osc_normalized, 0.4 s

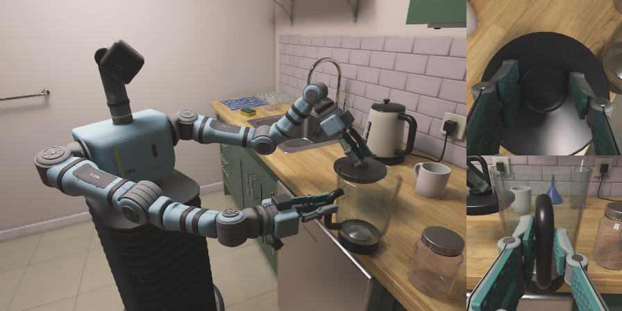R 620 204 153, 40 92 -6, 92 -40 1, 18. L 574 464 166, 64 9 -77, 14 -99 0, 49. Camera 877 -283 545, -69 58 -43, 67 74 -7

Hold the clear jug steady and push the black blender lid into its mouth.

[0.000, 0.000, 0.000, 0.000, 0.000, 0.000, 1.00, 0.026, -0.073, 0.562, -0.007, -0.004, -0.066, 0.39]
